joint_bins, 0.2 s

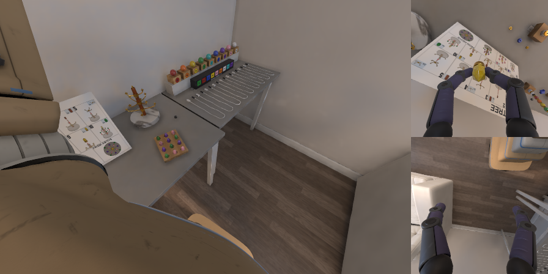R joints -22 139 31 113 -68 39 55, 340 -375 302, 0 0 -100, 0 100 0, 126, tips 0 -74 146, 0 74 147. L joints 143 30 75 99 65 39 147, 94 655 287, 0 1 -100, -93 -38 0, 16, tips 0 15 145, 0 -17 146. Torso joints 481. Base. Head 32 50. Camera 87 42 586, 54 34 -77, 53 -85 0

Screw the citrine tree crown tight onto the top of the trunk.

128 128 128 128 128 128 128 255 128 128 128 128 128 128 128 128 128 127 128 128 128 2 128 128 128 128 128 128 128 127 135 115 128 128
